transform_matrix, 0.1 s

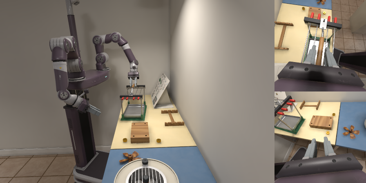R 330 -360 218, 58 50 -64, 65 -76 0, 26. L 380 122 256, 15 -61 -78, -97 -23 -1, 30. Base. Camera 896 -1135 631, -34 89 -30, 94 34 -5
right matrix: 0.490 0.647 0.584 0.330 0.417 -0.762 0.495 -0.360 0.766 0.000 -0.643 0.218; gripper: 0.026
left matrix: 0.173 -0.973 0.153 0.380 -0.759 -0.231 -0.608 0.122 0.627 -0.010 -0.779 0.256; gripper: 0.030
base: 0.000 0.000 0.000

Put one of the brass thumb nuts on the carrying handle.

right matrix: 0.490 0.647 0.584 0.330 0.417 -0.762 0.495 -0.360 0.766 0.001 -0.643 0.218
left matrix: 0.174 -0.973 0.153 0.379 -0.759 -0.231 -0.609 0.127 0.628 -0.010 -0.778 0.264
